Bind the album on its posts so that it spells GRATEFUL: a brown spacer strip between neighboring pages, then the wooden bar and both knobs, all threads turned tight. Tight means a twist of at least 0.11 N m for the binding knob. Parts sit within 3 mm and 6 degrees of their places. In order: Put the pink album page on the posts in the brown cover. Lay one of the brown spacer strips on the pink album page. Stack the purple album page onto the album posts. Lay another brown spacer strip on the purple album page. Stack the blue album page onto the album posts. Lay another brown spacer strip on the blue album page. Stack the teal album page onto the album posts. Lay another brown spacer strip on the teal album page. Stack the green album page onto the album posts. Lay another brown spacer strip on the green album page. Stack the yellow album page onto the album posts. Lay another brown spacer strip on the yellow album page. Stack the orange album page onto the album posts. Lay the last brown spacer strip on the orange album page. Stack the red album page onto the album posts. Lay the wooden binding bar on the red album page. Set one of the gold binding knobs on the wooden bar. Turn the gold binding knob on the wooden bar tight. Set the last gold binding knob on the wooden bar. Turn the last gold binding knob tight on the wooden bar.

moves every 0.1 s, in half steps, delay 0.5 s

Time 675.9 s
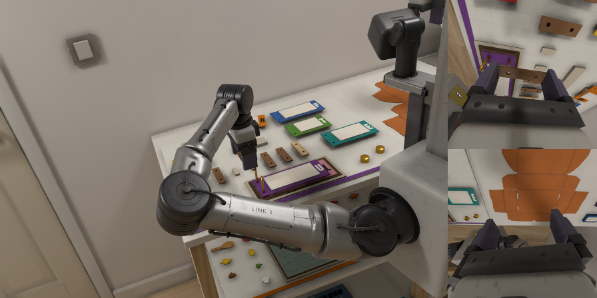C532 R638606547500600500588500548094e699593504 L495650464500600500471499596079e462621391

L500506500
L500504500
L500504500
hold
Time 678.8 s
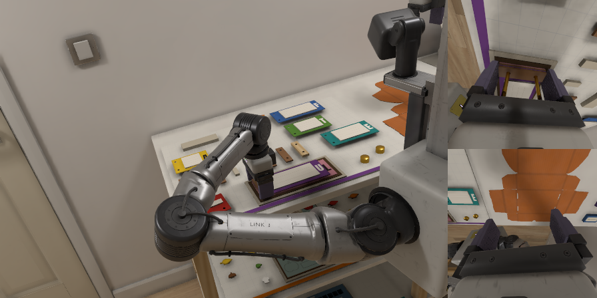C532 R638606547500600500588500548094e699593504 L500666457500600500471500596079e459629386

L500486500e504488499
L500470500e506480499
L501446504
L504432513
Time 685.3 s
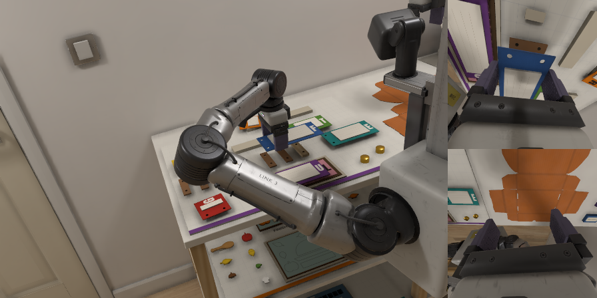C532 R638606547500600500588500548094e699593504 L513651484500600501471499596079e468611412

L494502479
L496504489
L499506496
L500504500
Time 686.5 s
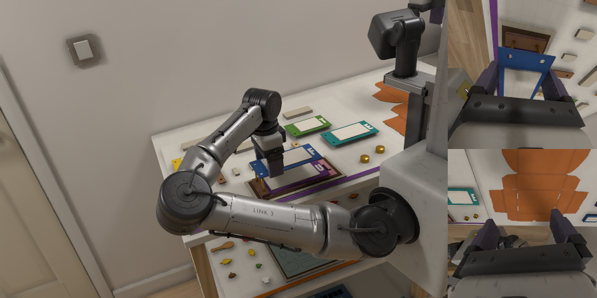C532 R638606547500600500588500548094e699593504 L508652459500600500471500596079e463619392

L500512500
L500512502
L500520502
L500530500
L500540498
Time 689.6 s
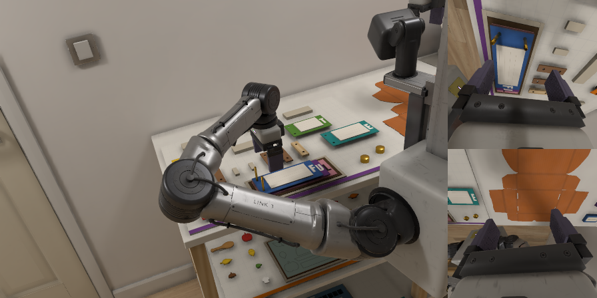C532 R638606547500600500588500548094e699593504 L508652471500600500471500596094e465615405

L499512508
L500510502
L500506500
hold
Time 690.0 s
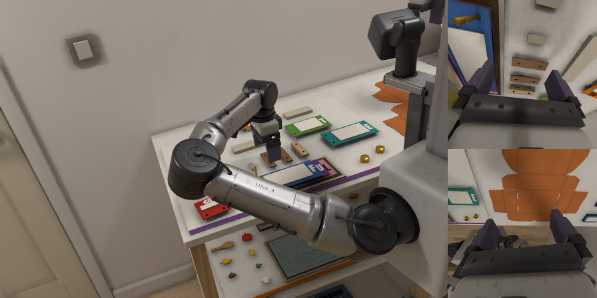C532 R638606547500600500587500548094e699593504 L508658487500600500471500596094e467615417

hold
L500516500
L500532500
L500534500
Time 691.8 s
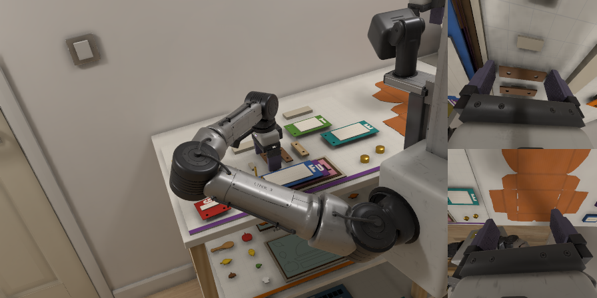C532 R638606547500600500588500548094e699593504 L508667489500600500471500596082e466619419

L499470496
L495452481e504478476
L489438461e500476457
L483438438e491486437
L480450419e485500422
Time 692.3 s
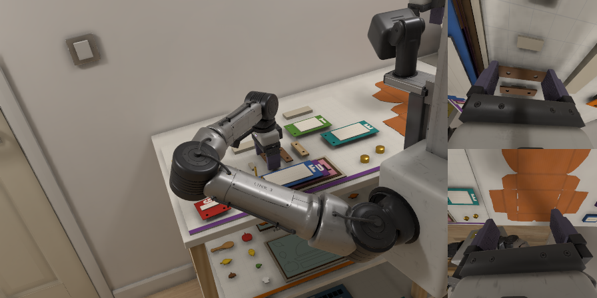C532 R638606547500600500588500548094e699593504 L508666489500600500470500596079e466619419

L477472411e483514416
L475488410e483524414
L479496423
L484500442
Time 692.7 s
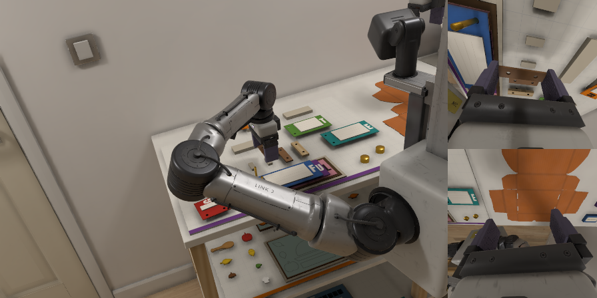C532 R638606547500600500587500548094e699593504 L506654481500600501471499596079e466615410

L490502464
L496502479
L497504491
L498506498
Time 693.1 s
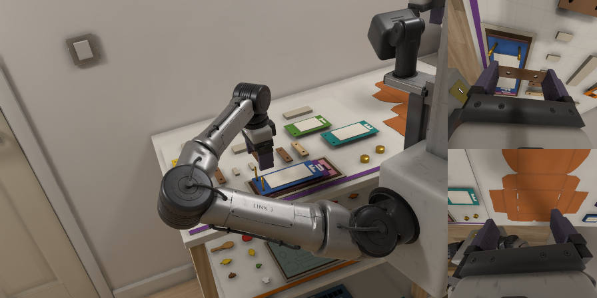C532 R638606547500600500588500548094e699593504 L501650462500600501470499596079e463619392

L500506500
L500504500
hold
L500502500
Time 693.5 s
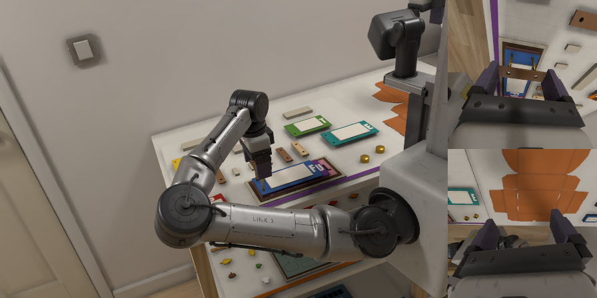C532 R638606547500600500588500548094e699593504 L500650457500600500471500596079e462622386

hold
L500502500
hold
hold
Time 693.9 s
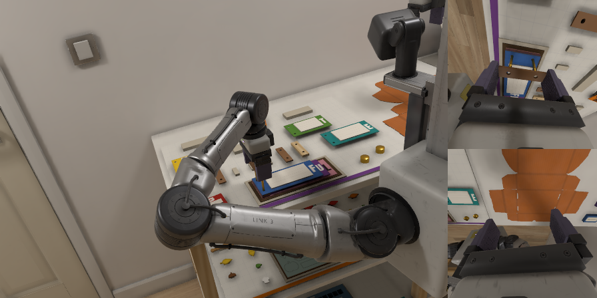C532 R638606547500600500588500548094e699593504 L500651457500600500471500596079e462623386

hold
L500504502
L500508502
L500510500
L500512500
L500520500
L500530500
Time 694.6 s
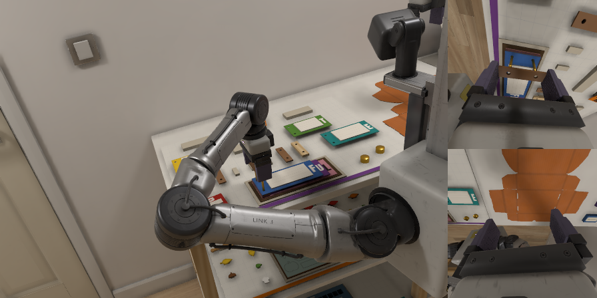C532 R638606547500600500588500548094e699593504 L500652457500600500470500596079e461623386

L500540500
L500542500
L500532500
L500520500
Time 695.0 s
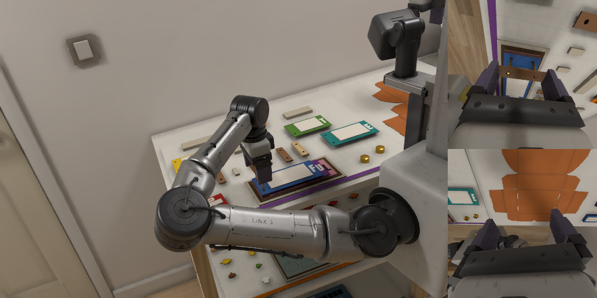C532 R638606547500600500588500548094e699593504 L500655457500600500471500596079e461624386

hold
hold
hold
L500500500500500500515
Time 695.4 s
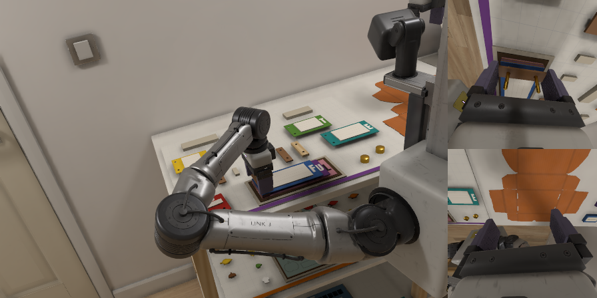C532 R638606547500600500588500548094e699593504 L500663457500600500471500596079e460628386

hold
hold
hold
hold
hold
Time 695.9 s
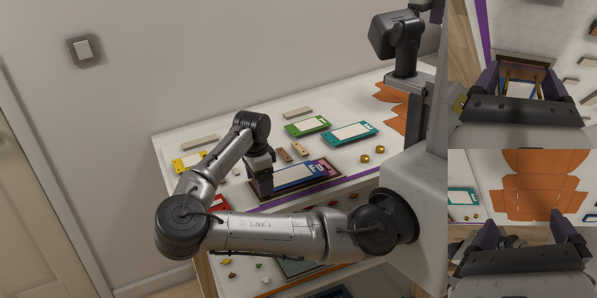C532 R638606547500600500588500548094e699593504 L500664457500600500471500596079e460628386

L500492500e502490498
L500478500e504484499
L502460502e508478503
L509440506
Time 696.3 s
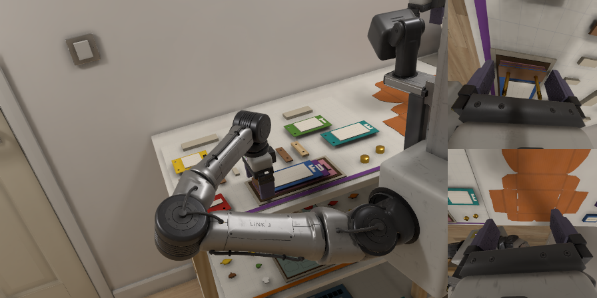C532 R638606547500600500588500548094e699593504 L500664457500600500471500596094e460628386

L525440519
L544462536
L564482552
L577494560e530448585
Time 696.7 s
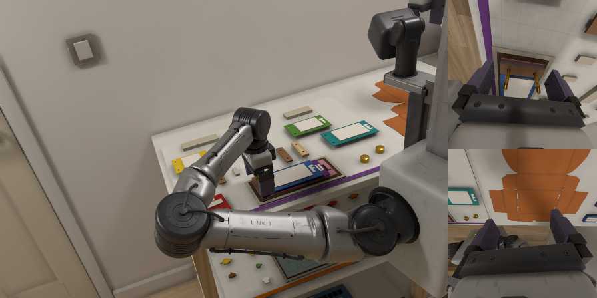C532 R638606547500600500588500548094e699593504 L500660457500600500470500596094e461625386

L582498563e537450590
L582500561e541456591
L582502563e545462591
L582500563e551468590
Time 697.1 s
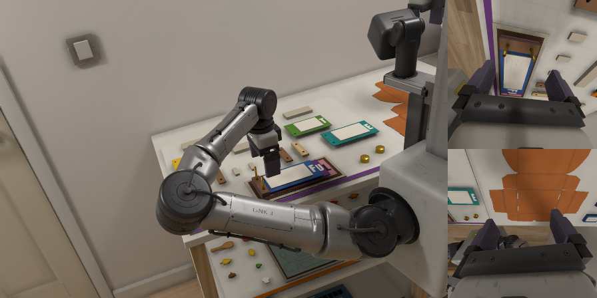C532 R638606547500600500588500548094e699593504 L509650464500600500471500596094e464616397

L582504563e556474587
L582510563e558480586
L580518563e560488584
L579526561e561496582
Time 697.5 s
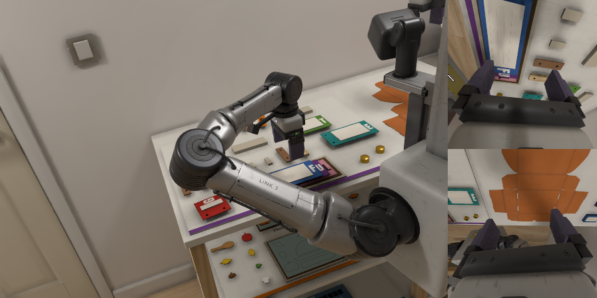C532 R638606547500600500587500548094e699593504 L529650480500600500471500596094e473606417

L573528558e558502575
L564528550e554504564
L550522539
L532514526
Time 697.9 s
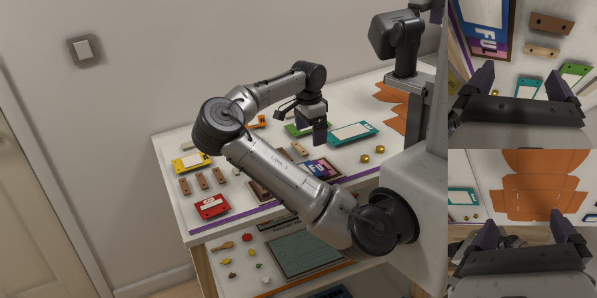C532 R638606547500600500588500548094e699593504 L545652493500600500471500596094e485601437

L516510513
L503510505
L500510500
hold
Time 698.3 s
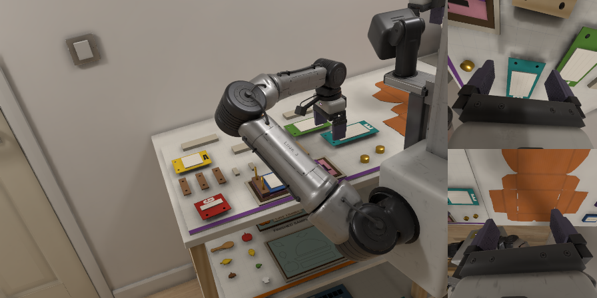C532 R638606547500600500588500548094e699593504 L559658504500600500471500596094e497602451

L500502500
hold
hold
L513512504
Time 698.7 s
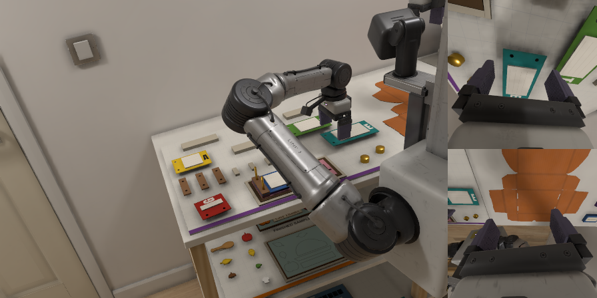C532 R638606547500600500588500548094e699593504 L561660505500600500471500596094e498603454

L525524510
L521530510
L509528504
L502518498
hold
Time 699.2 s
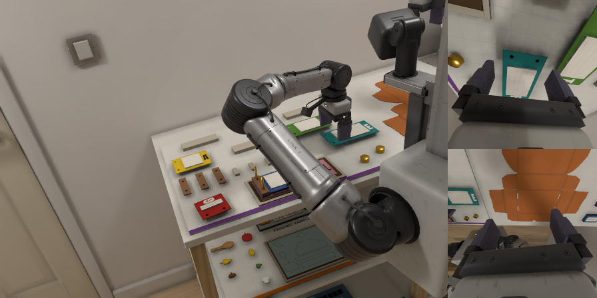C532 R638606547500600500588500548094e699593504 L561661506500600500471500596094e499604455

hold
L500500502500500500480
hold
hold
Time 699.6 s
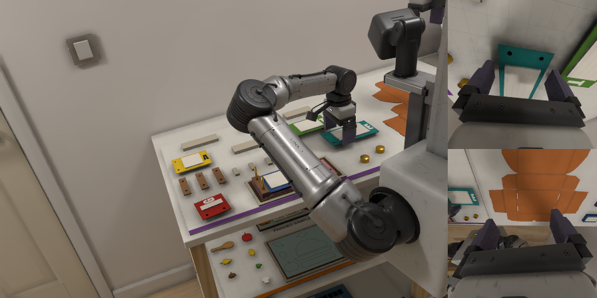C532 R638606547500600500588500548094e699593504 L565667507500600500471500596094e501606458

hold
hold
hold
L500496500
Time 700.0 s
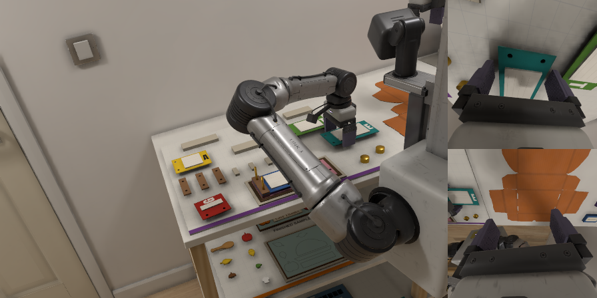C532 R638606547500600500588500548094e699593504 L565667507500600500471500596092e501606458

L498484498500500500492e503488492
L495470495e501480484
L477460482
L455454466
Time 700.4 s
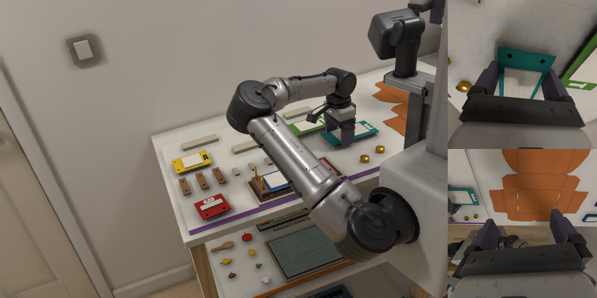C532 R638606547500600500588500548094e699593504 L565667507500600500471500596079e501606458

L438454450
L427456440e440486424
L422464435e438492416
L421474433e436502413
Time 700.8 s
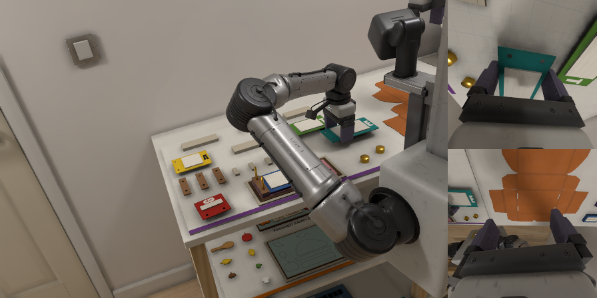C532 R638606547500600500588500548094e699593504 L563661505500600500471500596079e499603454

L419486433e436514413
L417496432e439522412
L415500432e441530408
L415500432e448536405
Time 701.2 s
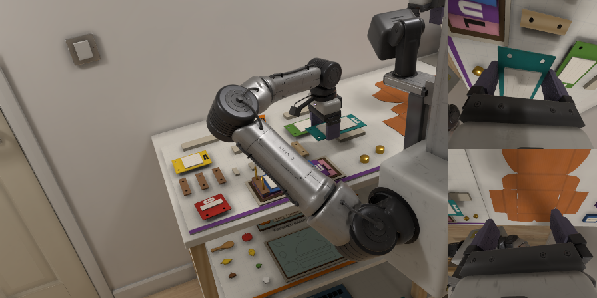C532 R638606547500600500588500548094e699593504 L547652493500600501471500596079e487601438

L417500432e452540402
L420500435e460544405
L431502445e469540421
L447502456e480534440
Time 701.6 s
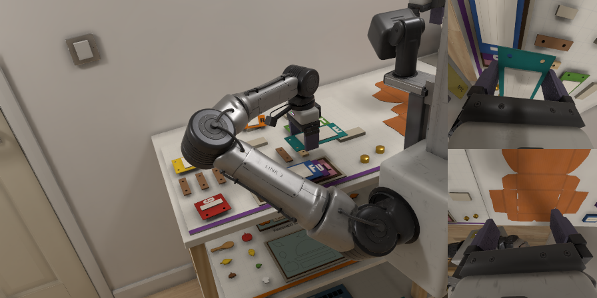C532 R638606547500600500588500548094e699593504 L530650478500600501471500596079e473605418

L466502472e489522461
L480504486
L491504494
L496506499
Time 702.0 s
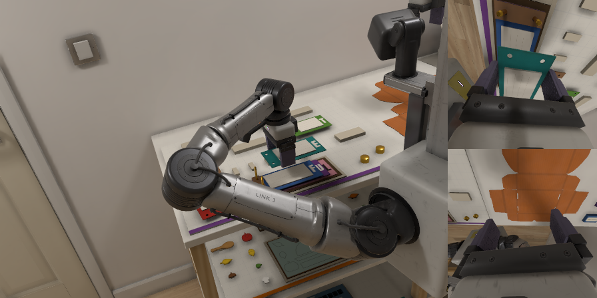C532 R638606547500600500587500548094e699593504 L513650463500600500471500596079e465614398

L500504500
L500504500
L500504500
hold
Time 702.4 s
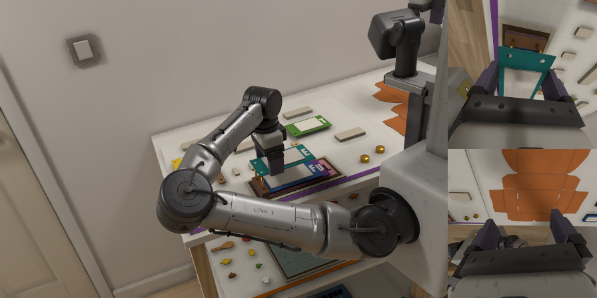C532 R638606547500600500588500548094e699593504 L508651459500600500471500596079e463618392

hold
hold
hold
L502506500
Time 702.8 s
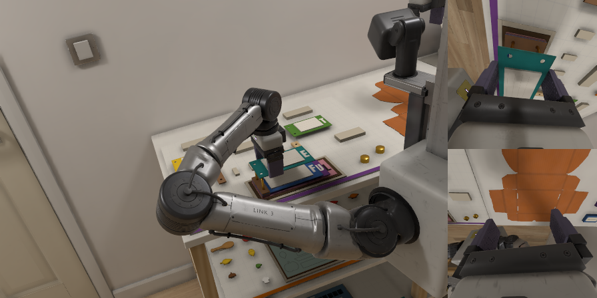C532 R638606547500600500588500548094e699593504 L507652459500600500471500596079e463619392

L502510502
L500512502
L500512500
L500516500
L500524500
L500536500
